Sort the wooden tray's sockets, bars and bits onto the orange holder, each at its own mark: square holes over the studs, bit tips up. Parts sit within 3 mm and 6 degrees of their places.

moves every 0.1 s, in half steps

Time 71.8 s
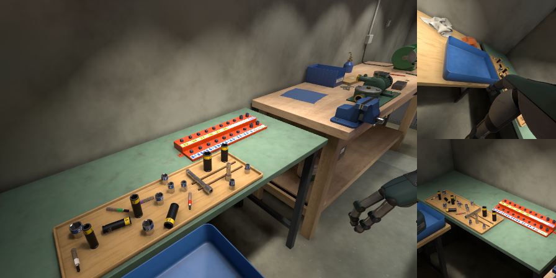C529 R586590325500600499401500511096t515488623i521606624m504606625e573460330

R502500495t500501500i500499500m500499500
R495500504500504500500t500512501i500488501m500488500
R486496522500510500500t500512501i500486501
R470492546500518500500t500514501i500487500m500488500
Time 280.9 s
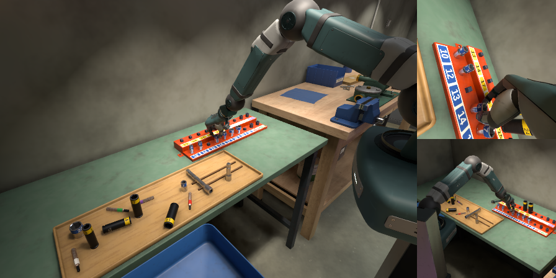C529 R505623483516595527413501549009t514530624i515563626m507545563e559502413

Rt501493500i500507499m500500502
R502500500i500507499m500500504
Rt501497500i500504500m500500506
Rm500500506
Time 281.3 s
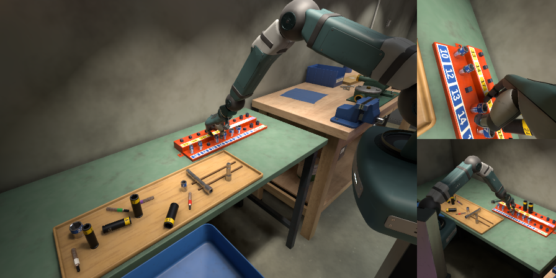C529 R505623483516595527413501549019t515524624i515570625m507545567e558503413

Rm500500506
Rm500499505
R504488499m500500502
R504470499m500500501
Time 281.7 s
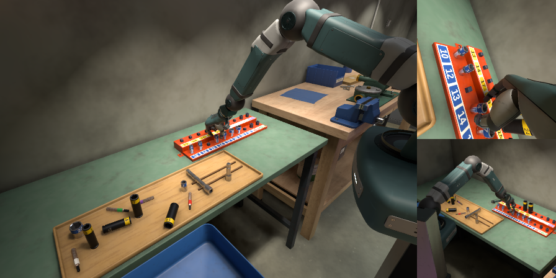C529 R505622483516595527413501549019t515524624i515571625m507544573e559502413

R495456489498500502500m500500501
R484452473497500503500
R470460459495500505500
R462474447493500506500
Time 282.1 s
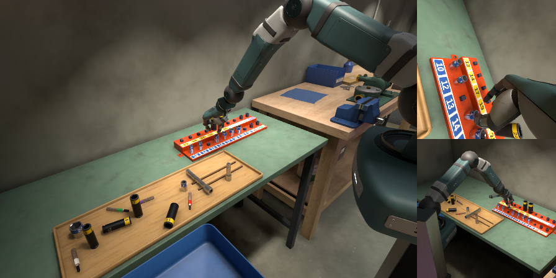C529 R501613478514596525413500549019t515524624i515571625m507544574e559495409

R456486442491500506500
R456492440491500506500
R456496440491500506500
R455500438491500506500
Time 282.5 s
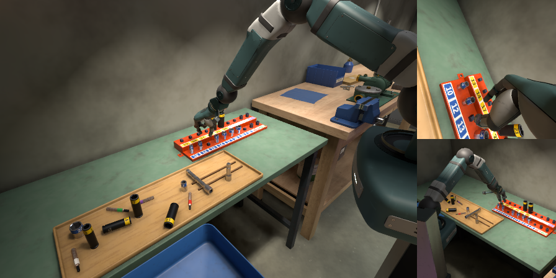C529 R492611466510598519413499549019t515524624i515571625m507544574e555492403

R450502433489500507500
R445500426489500507500
R445502426489500507500
R448502432491500506500
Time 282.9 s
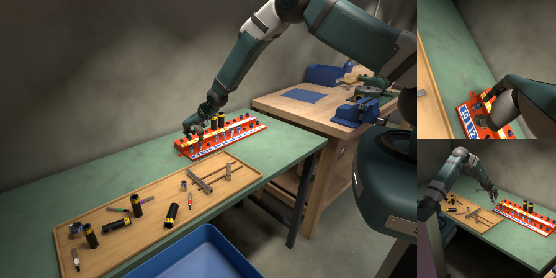C529 R482611453506599513413499549019t515524624i515571625m507544574e550492397

R451504437491500504500
R455506438491500504500
R455508438491500504500
R456510440491500504500
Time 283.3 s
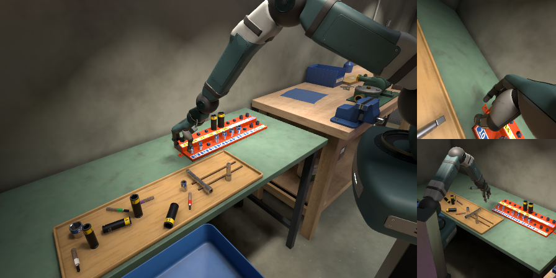C529 R471613439502600505413500549019t515524624i515571625m507544574e545493392

R459518446493500504500
R465526453493500504500
R476528464
R487524480
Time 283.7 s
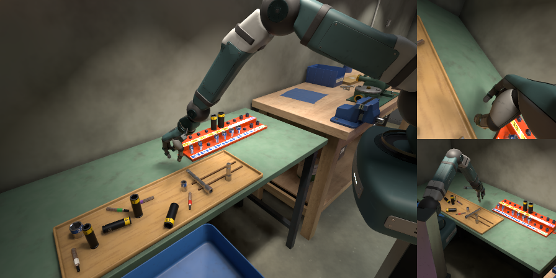C529 R463617429500600500413500549019t515524624i515571625m507544574e541497389

R498518490
R499506496500500500500
hold
R502500498
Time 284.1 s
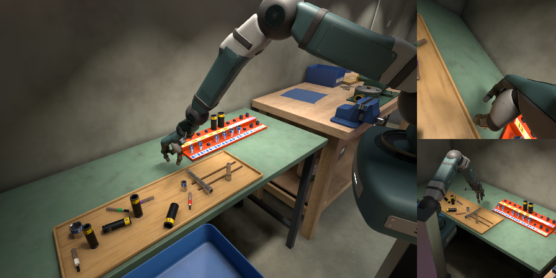C529 R462619428500600500413501549019t515524624i515571625m507544574e540499389

hold
hold
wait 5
R504486491498502502500t500501500i500499500
R510474481t500505499i500495499m500500498
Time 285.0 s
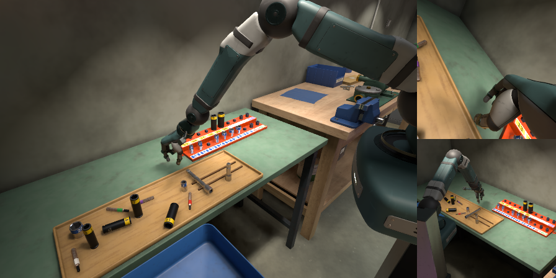C529 R463618427500600499413500550018t515524624i515570625m507544574e540498389

R519474467497504503500t500501500i500499500m499500500
R525484455493506504500t500504499i500496499m500500499
R526494451493508504500t500499500i500500501m500500501
R526500449493508504500t500504500i500496500m500500499
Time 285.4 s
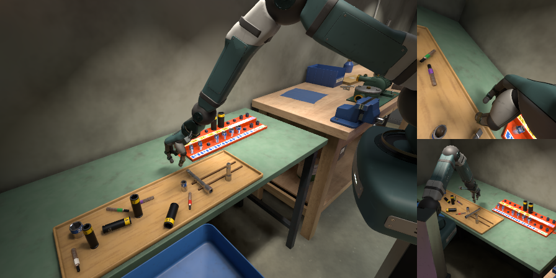C529 R467615418496600495415500553014t515527623i516568625m506544573e542491385

R527504447493506506500t501507499i501493499m500500497
R527506447491506506500t500498501i500502500m500500501
R529512446491506504500
R526518449491506504500i499505501
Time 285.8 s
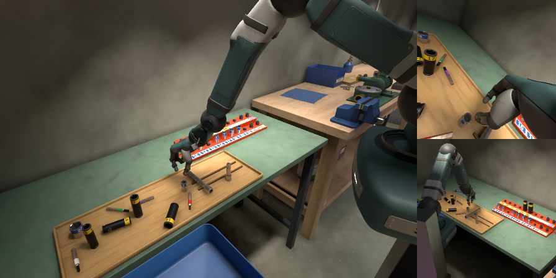C529 R473617407492599489418500557014t515527624i516568625m506544574e543488381

R518530461495504503500
R513538475497502503500
R507532486
R503522493
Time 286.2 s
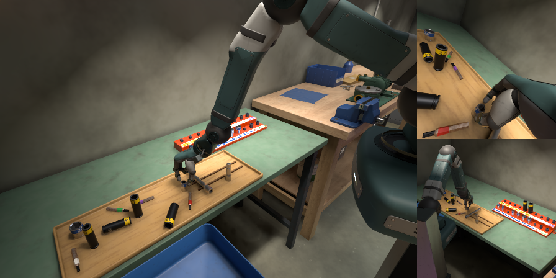C529 R475623403491599487419500559016t515525624i515569626m506544574e540491381

hold
R502504498
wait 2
Rt500506500i500494500
hold
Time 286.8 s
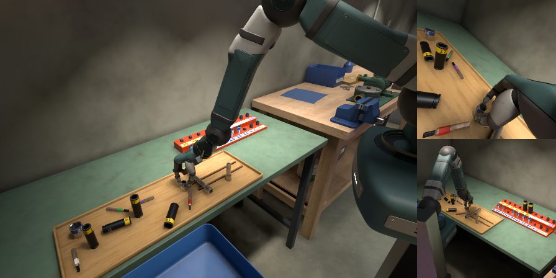C529 R475624403491599487419500558014t515526625i515568626m506544574e540492381

Ri500494500
Rt500505500i501494500
Rt500500499i500498500
Rt500504498i500495498m500500499
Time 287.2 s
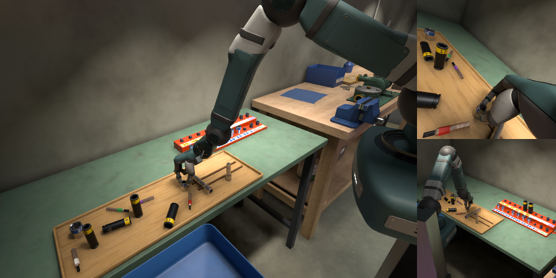C529 R475624403491599487419500558008t515530625i516563626m506544574e540492381

Rt501506498i501494498m500500497
Rt501507499i501494498
Rm500500497
Rm500500497
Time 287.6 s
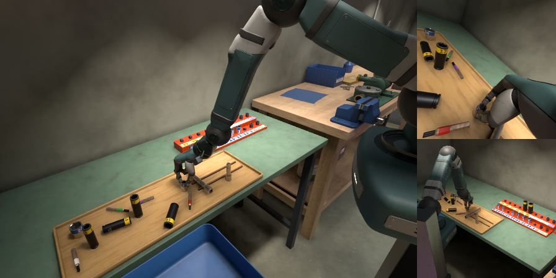C529 R475624403491599487419500558007t516531624i516561625m506544571e540492381

Rm500500497
R502500498502498500500
R500502498507488494500t500506498m500500497
R499504496514478491500
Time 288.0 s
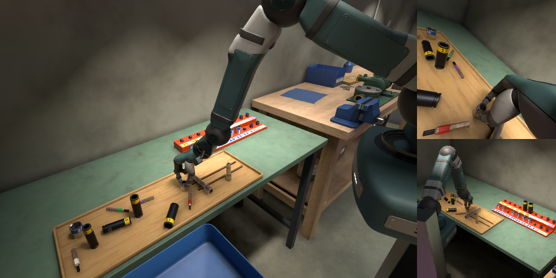C529 R475624403493599489417500556007t516531624i516562625m507544568e539492381

R499504494518472490500
R499504494518470490500
R499502494519470492500
R501502494521470493500
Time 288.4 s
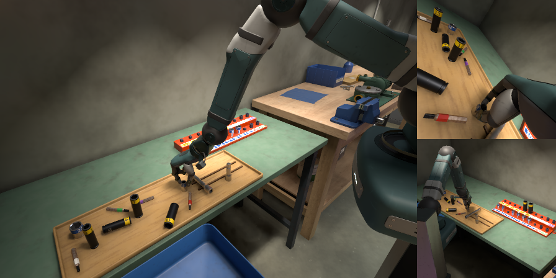C529 R475625403501600501407500537007t516531624i516562625m507544566e539492380

R501504494521470493500
R501504494521470493500
R501504494521470495500
R502504491522470497500
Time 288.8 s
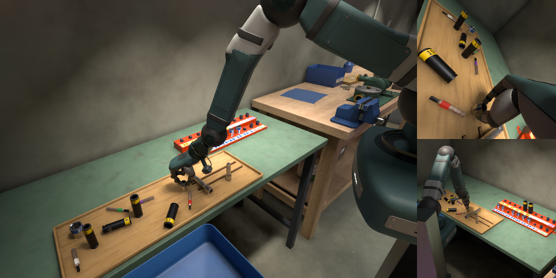C529 R475625403503599517401500515007t516531624i516562625m507544566e538492378

R502504491522472497500
R503504493520474500500
R503504495514482499500
hold
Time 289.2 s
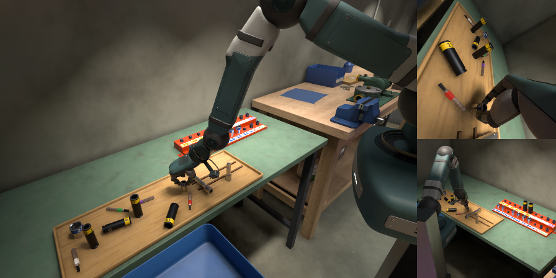C529 R475625402500595530400500498006t516531624i516562625m507544566e538493377

R502504498
hold
hold
R502484498t500507499i501492498m500500499
R503466503500502500500t500509498i501491497m500501498
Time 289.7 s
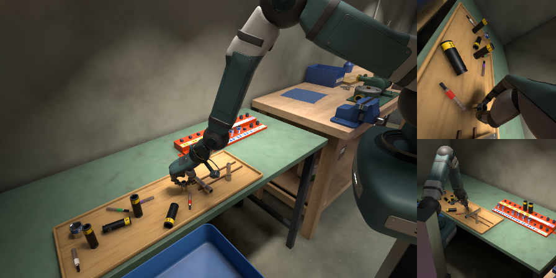C529 R475624402500595531400501497007t515531624i516561625m507544566e538492377

R507454523500506502500i501490497m500501498
R514454544498512502500t500510497m500501498
R520464561498514500500
R522476569498516498500m500500499
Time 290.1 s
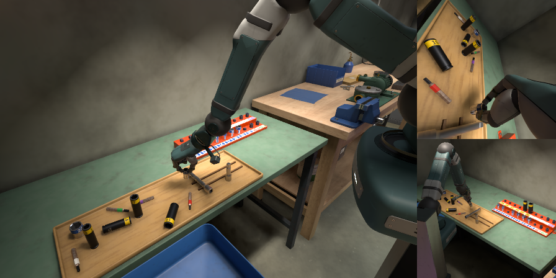C529 R477615410501595530400500504007t515532624i515561625m507545564e544486380

R522482573498518500500
R523486577498518500500
R524488579500516500500
R524490579500516500500
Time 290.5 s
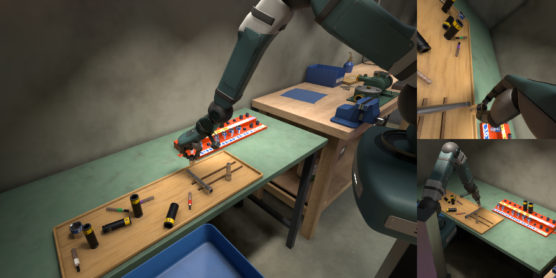C529 R481612426505596528401500517007t515532624i515561625m507545563e548485386

R527492582500518500500
R528492588498518500500
R527494586498518500500
R526494578498516500500
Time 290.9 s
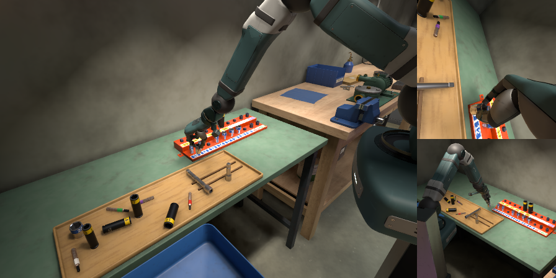C529 R486611443509596526404501529007t515532624i515561625m507545563e551486393

R525494574500514500500
R524496572500514502500
R524500572500514502500
R524502572500514500500
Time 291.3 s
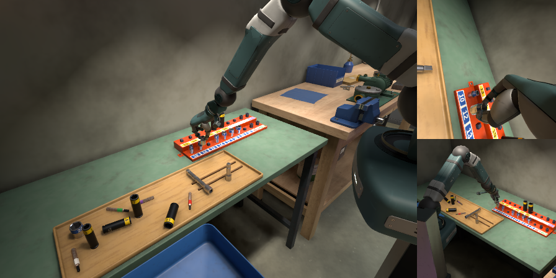C529 R491610459511596524408500539007t515532624i515561625m507545563e554489400

R524504570498512500500
R523510567500512500500
R520522555500510502500
R515534540500508502500
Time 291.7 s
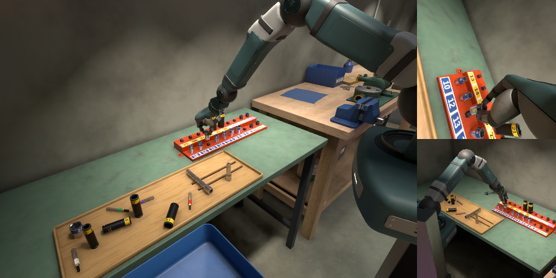C529 R495613472513597522412501547007t515532624i515561625m507545563e556495406

R509532523
R506522509
R504510501
hold
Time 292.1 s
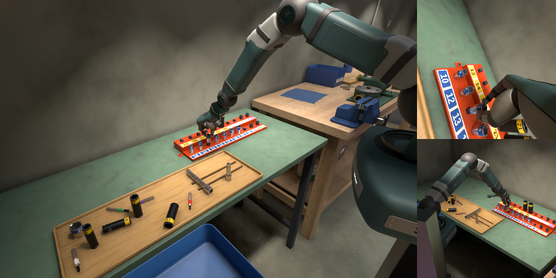C529 R496618475513597522413500549007t515532624i515561625m507545563e555499409

Rt502510497
hold
hold
hold
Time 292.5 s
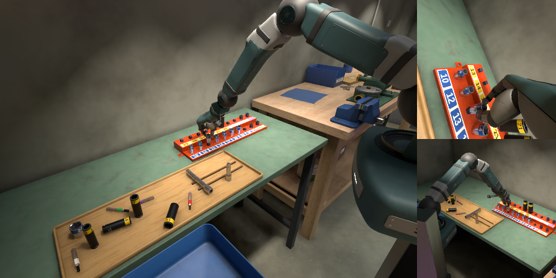C529 R496618475513597522413500549006t516532624i515561625m507545563e555499409

hold
R504504499498502500500
R504508499
R504510499
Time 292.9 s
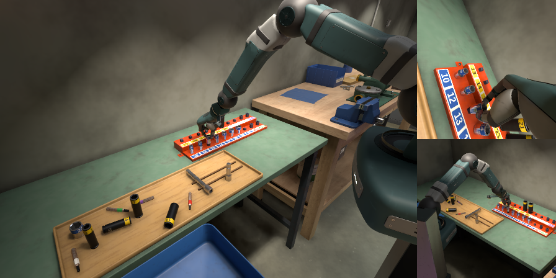C529 R496619475513597521413501550006t516532624i515561625m507545563e555500409

R502508500
hold
hold
hold
hold
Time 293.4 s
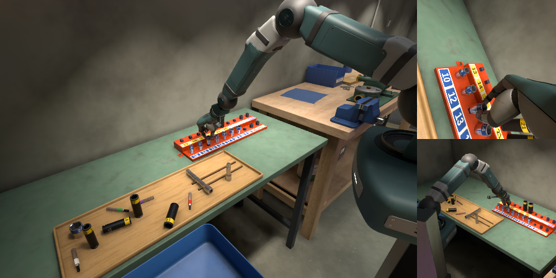C529 R496620475513597521413501550006t516532624i515561625m507545563e555501409

R504500499
hold
hold
R502506500
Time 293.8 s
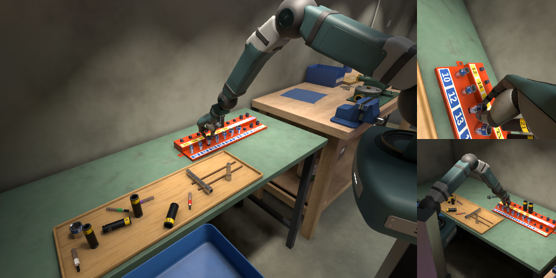C529 R496620475513597522413501550006t516532624i515561625m507545563e555501409

R502512498
R503516497t500509498
R504518499
hold
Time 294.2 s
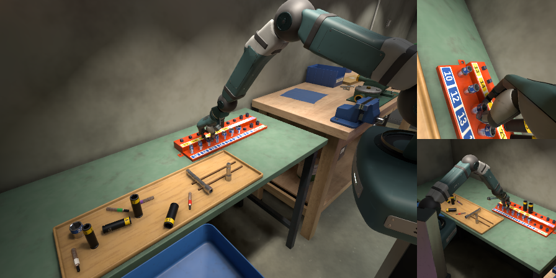C529 R496623475513597521413501550007t514531624i515561625m507545563e554503410

hold
hold
hold
Rt502505499i501495499
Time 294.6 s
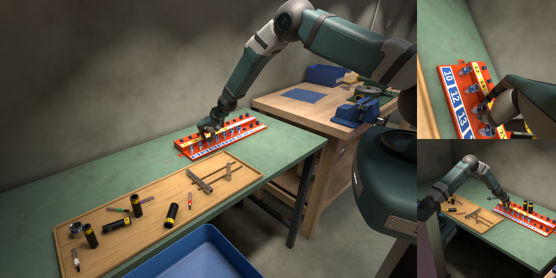C529 R496623475513597521413501550007t514531624i515561625m507545563e554503410

Rt500501500i500500501
Rt500498500i500502500
Rt500496500i500504499
Rt501494500i500506499m500500502
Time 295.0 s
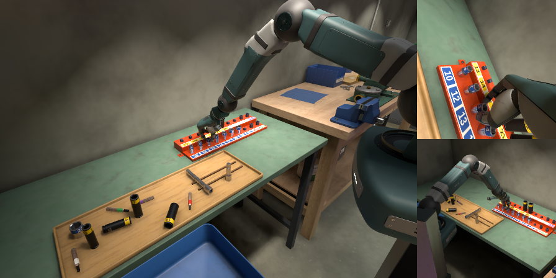C529 R496623475513597521413501550011t514529624i515565625m507545563e554503410

Rm500501504
Rm500500506
Rm499500506
Rm499499504
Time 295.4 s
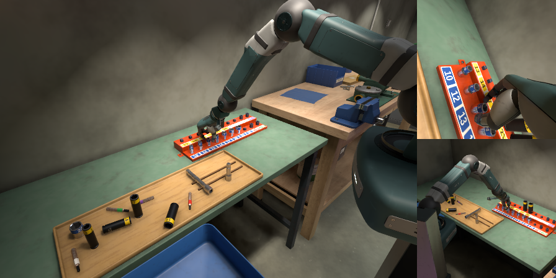C529 R496623475513597521413501550017t515525624i515569625m506545570e554503410

Rm500500502
R502490500i500499500m500500502
R502472500m500500502
R506458488
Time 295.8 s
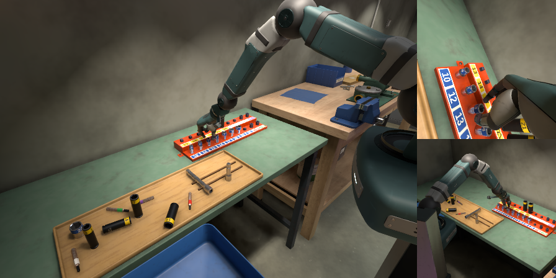C529 R496619475513597521413501550017t515525624i515569625m506545572e555501409

R512450473m500500501
R519452455498498500500m500499501
R521462440
R524472431498496500500m500499501
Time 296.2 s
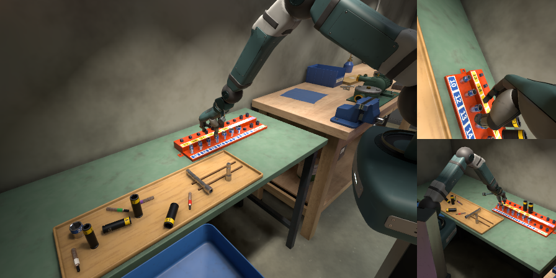C529 R499610465512597521413500548016t515525624i515569625m506544573e558490404

R525478429498496500500m500500501
R527482428498496500500
R527486426498494500500
R525488427498494500500
